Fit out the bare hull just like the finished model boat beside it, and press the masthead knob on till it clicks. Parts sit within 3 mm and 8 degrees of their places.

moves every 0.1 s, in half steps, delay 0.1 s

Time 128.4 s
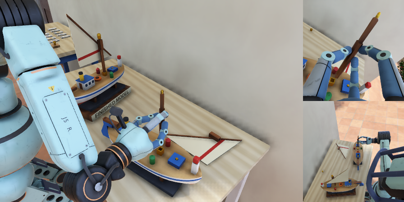C534 R505590361560500580580500440018t500487649i515512647m485512647e432523353

R500500500
hold
R497504502503502500500
R494512502503504500500
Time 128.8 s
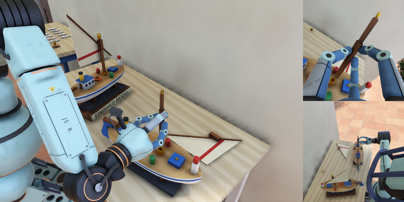C534 R505591361560500580580500440018t500487649i515512647m485512647e432523353

R494518499503504500500
R496522498
R499518498
R503510500
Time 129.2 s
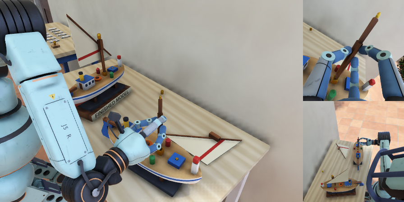C534 R504595361561499579579501439018t500487649i515512647m485512647e432525352

R503506500
R501506502
R501506502
R501508502
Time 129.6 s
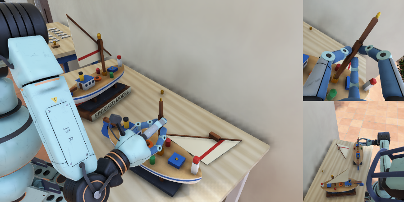C534 R505596361561499579579501439018t500487649i515512647m485512647e433526352

R500508500
R499508498
hold
hold
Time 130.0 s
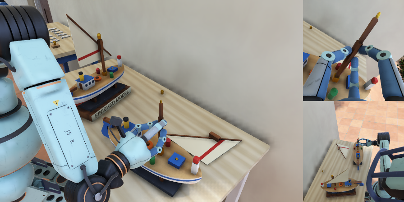C534 R505598361561499579579501439018t500487649i515512647m485512647e433528351

R500500500
hold
R500502500
R500510500
R500518500
R500516500
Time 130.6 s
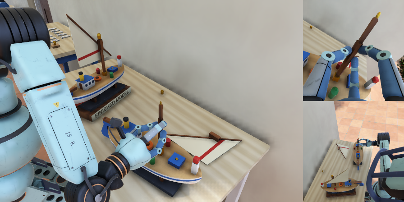C534 R504599361561499579579501439018t500487649i515512647m485512647e434529351

R500510500
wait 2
Rt500504498i494493497m500497500
R499500498t500501499i499496499m500499500
R497500495t500499500i501501500m499500500
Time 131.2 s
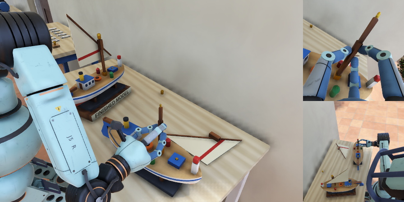C534 R504601361561499579579501439019t500487649i515512647m485512647e434530351

R495500493t500498499i504502500m497501500
R490500485t500497499i505503500m495502500
R483500476t500481497i516507499m484507499
R479500471i514506499m486506499
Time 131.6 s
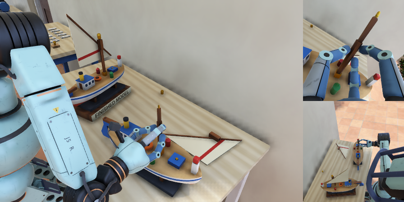C534 R503601359561499579579501439024t500483649i518513647m482513647e433530350

R480500475t500488498i507502499m492502499
R488502487i501499500m499499500
R497502495t500501500i498498500
Rt500501500
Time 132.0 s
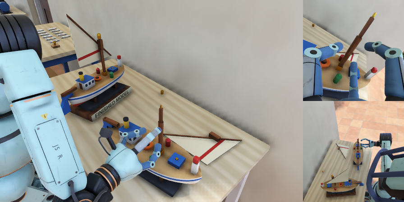C534 R499601354561499579579501439051t500467647i529517646m471517646e431531346

Rm501499500
hold
hold
hold
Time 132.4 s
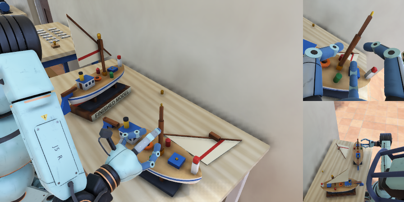C534 R499601354561499579579501439048t500468647i528516646m472516646e431531346

hold
hold
hold
hold
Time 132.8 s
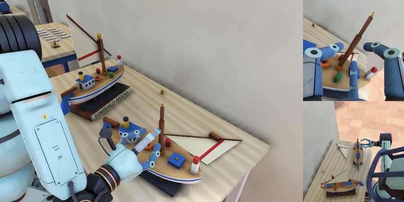C534 R499601354561499579579501439048t500468647i528516646m472516646e431531346

hold
hold
hold
hold
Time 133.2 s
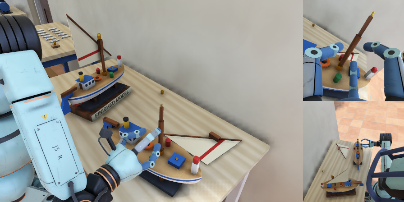C534 R499601354561499579579501439048t500468647i528516646m472516646e431531346

R495484503497502502500
R489468508492504506500
R474458519488508514500
R459458532485510523500
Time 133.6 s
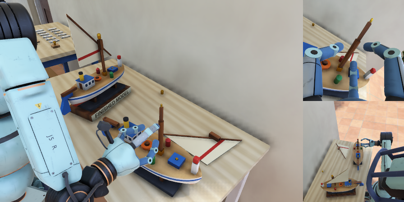C534 R498597355563504578578501437048t500468647i527516646m472516646e429526348

R446466541483512527500
R443476544481510526500
R452488537486506522500
R465500527492504516500
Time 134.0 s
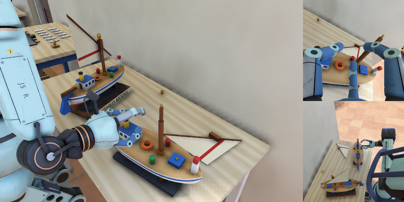C534 R487591364567525570571507430048t500468647i527516646m472516646e420504359

R482504513
R495502503
hold
hold
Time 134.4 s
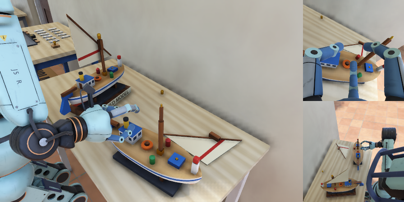C534 R483592366566530568570508429048t500468647i527516646m472516646e417498363

B500499500
B500496500
B499491500
B499486500
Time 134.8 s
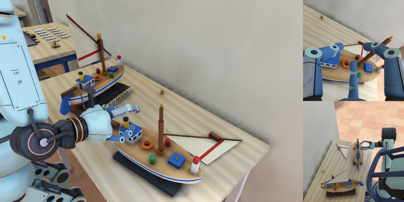C534 R484591366566530569570508429048t500468647i527516646m472516646e417499362

B498481500
B498477500
B498474500
B498470500
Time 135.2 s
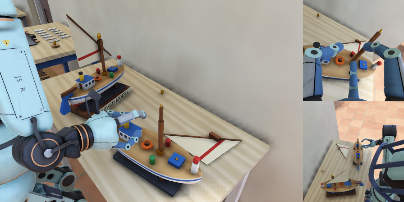C534 R489591359566530569570508429048t500468647i527516646m472516646e422499356

B497468500
B497465500
B497464500
B497463500
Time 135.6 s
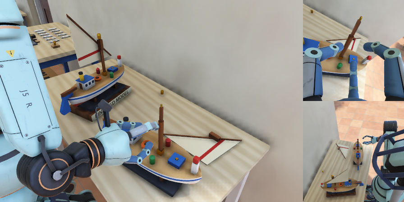C534 R498591347566530569570508429048t500468647i527516646m472516646e430499345

B497462500
B497463500
B497464500
B497466500
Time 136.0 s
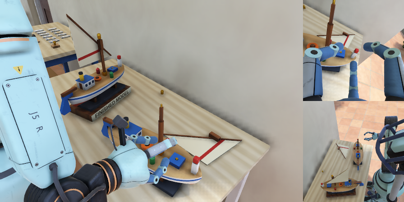C534 R507592334566530569570509429048t500468647i527516646m472516646e440499332

B497467500
B497470500
B498474500
B498477500
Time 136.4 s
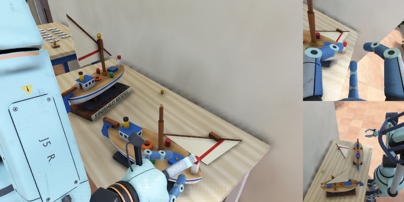C534 R516592322566530569570509429048t500468647i527516646m472516646e448499320

B498481500
B499485500
B499490500
B500495500
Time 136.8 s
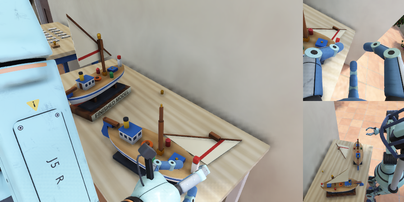C534 R520592316566530569570509429048t500468647i527516646m472516646e453499313

hold
hold
hold
hold
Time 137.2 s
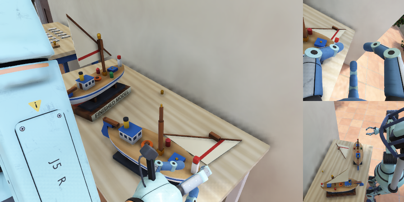C534 R521591316566530569570508429048t500468647i527516646m472516646e454499312

hold
R510498520492500499500
R520496545483500497500
R531496571472502495500
R539498585462504495500
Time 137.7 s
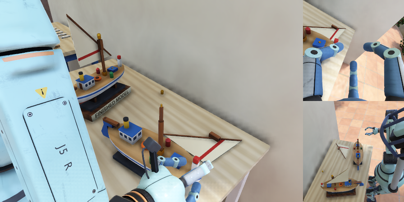C534 R523591320566534567570503429048t500468647i527516646m472516646e454496317

R542502593452504495500
R544504596445504495500
R542506593445502495500
R541508591444500498500
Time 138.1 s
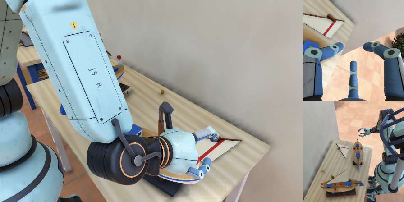C534 R532592339570551550568477430048t500468647i527516646m472516646e451487337

R540510587444500501500
R540512587446500504500
R540514587450500509500
R539516582455500513500
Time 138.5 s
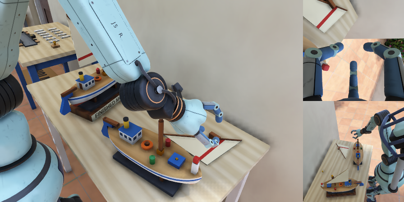C534 R541595358570567526568450446048t500468647i527516646m472516646e447483355

R526514560469500512500
R513510535485500510500
R510508520491500509500
R512506516492502506500
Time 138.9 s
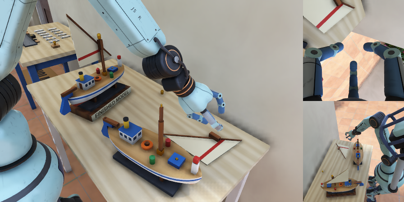C534 R547598371563577509573445459048t500468647i527516646m472516646e449485364

R514504520491502504500
R511506522492500506500
R509508523493500507500
R517512530489500513500
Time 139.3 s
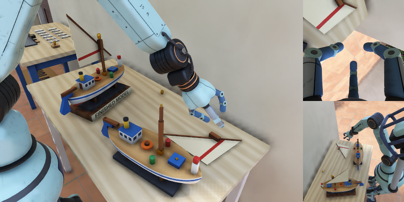C534 R549600375560580503574445462048t500468647i527516646m472516646e451487367

R528524553485500523500
R538538574483502534500
R543550580487502541500
R539562575496502542500
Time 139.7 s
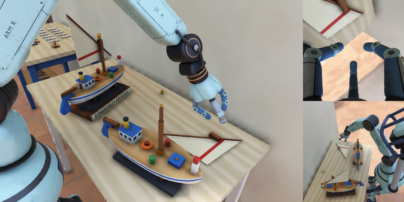C534 R555605385547588494582454466048t500468647i527516646m472516646e459495373

R535576566501500543500
R530582552506498540500
R521586536510496535500
R514584522511496529500
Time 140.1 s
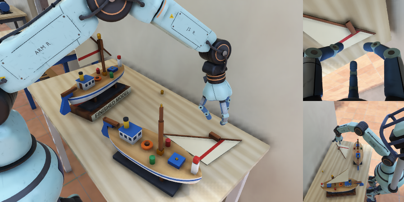C534 R561621400516598493593482467048t500468647i527516646m472516646e477518381

R509570509510498520500
R506548501507500510500
R503522500502500503500
hold
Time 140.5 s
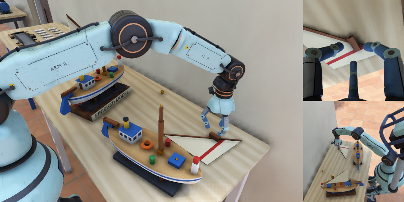C534 R563636403500600500595500468048t500468647i527516646m472516646e486538381

hold
hold
R499516498t500505500i496497500m504498500
R499534498
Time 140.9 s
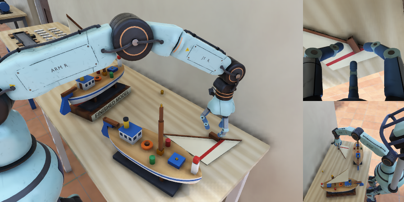C534 R563637403500600500595500468048t500468647i527516646m472516646e487539381

R500540500t500505500m504498500
R500536500t500503499i497498499m503498499
R500526500t500509497i489494496m511493496
R500512500t500503499i497498499m503498499
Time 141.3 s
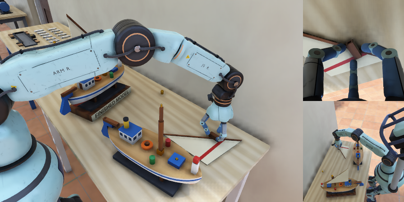C534 R563644403500600500595500468038t500473647i524513646m476514646e488543381

R500504500t500504499i495497499m505497499
Ri499499500m501500500
Rt500501500i499499500m501500500
Ri499500500
Rt500505502i494497501m506497501
Rt500506502
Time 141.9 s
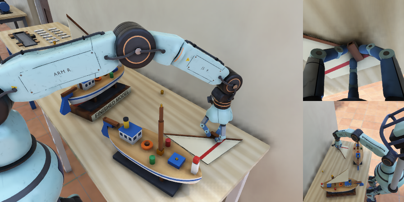C534 R563646403500600500595500468027t500478645i519511645m482510645e488544381

Rt500507502m506498501
Rt500507501m507499500
Rt500509499m508500500
Rt500509497
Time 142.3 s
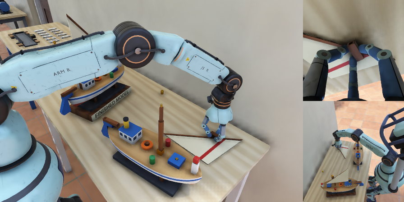C534 R563646403500600500595500468021t500482649i518511648m485508647e488544381

Rt500506495m507501498
Rt500498497m505502497
hold
hold
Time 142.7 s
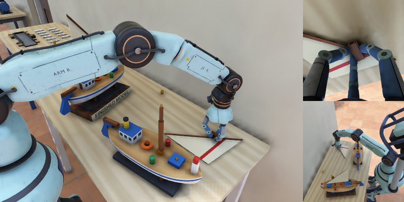C534 R563646403500600500595500468019t500485647i519511648m487508647e488544381

Rt500498501m497501499
Rt500498502m495502500
Rm495502499
R500498500m497503500
